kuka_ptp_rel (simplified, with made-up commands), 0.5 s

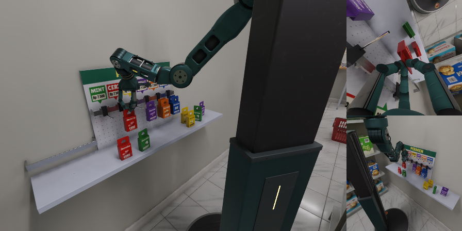R joints -67 36 76 -37 -106 -97, 325 438 232, -4 11 -99, -89 45 9, 1, tips 0 -7 153, 10 6 153, -7 4 153. Torso joints 843. Base. Camera -480 385 508, 90 -19 -38, -22 -98 -3

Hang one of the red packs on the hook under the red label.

PTP_REL {A1 1.04, A2 1.82, A3 -5.83, A4 -1.73, A5 7.77, A6 3.54}
GRIP(0.0)
